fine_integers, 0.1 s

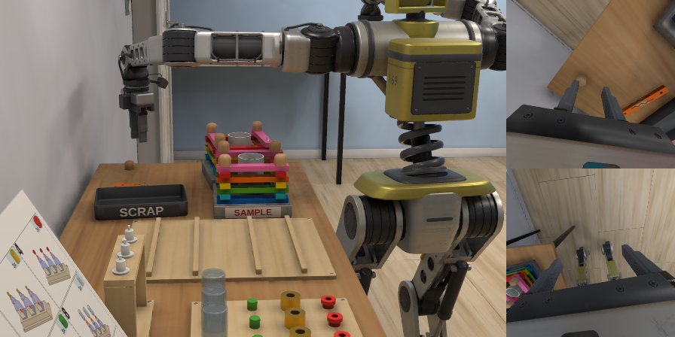R 402 -31 243, 0 0 -100, 0 -100 0, 110. L 368 611 86, 0 -1 -100, -93 -36 1, 42. Base. Camera -1422 656 509, 94 -19 -28, -19 -98 1
40232,-3058,24288,-31410,7,-8,11000,36799,61051,8566,25853,-17711,9,4249,0,0,0

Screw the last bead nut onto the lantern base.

40233,-3054,24285,-31412,6,1,11000,37559,63033,6405,26939,-16114,1,4249,-15,0,0
